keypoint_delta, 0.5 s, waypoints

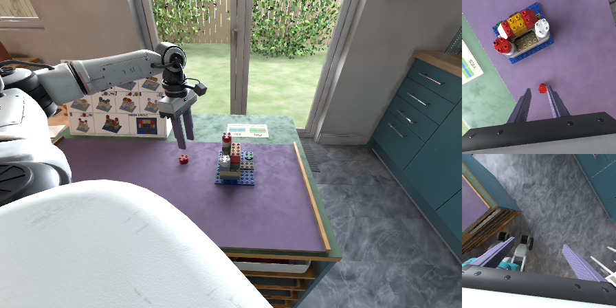R 396 154 -90, 0 100 0, 67 0 -74, 128. L -149 401 529, 1 100 0, -35 0 -94, 42. Base. Head 48 41. Camera 502, 0 66 76, 100 0 0

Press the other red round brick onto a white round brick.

R500500500501501501501500501 L479548497495500501499500499 E500500
